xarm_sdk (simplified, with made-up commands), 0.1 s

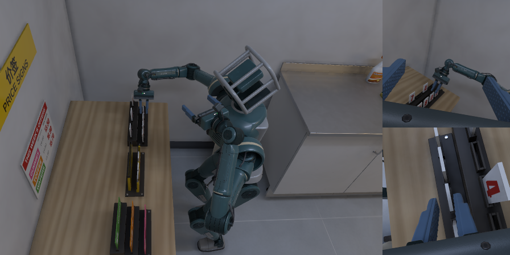R 471 -290 105, 1 55 -84, 100 0 1, 22. L 261 120 545, 49 -87 -8, -87 -49 1, 110. Base. Camera 456 973 1314, -15 -68 -72, -99 10 11
right.set_servo_cartesian([470.9, -290.0, 105.2, 179.6, -33.2, 90.0])
right.set_gripper_position(169)
left.set_servo_cartesian([261.4, 119.6, 544.6, 169.9, -85.2, -50.7])
left.set_gripper_position(850)
base.move(0.0, 0.0, 0.0)

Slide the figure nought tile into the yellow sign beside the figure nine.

right.set_servo_cartesian([471.8, -290.2, 85.8, 179.6, -33.2, 90.0])
left.set_servo_cartesian([261.6, 119.4, 544.6, 169.9, -85.2, -50.6])
base.move(-0.1, 0.0, 0.0)
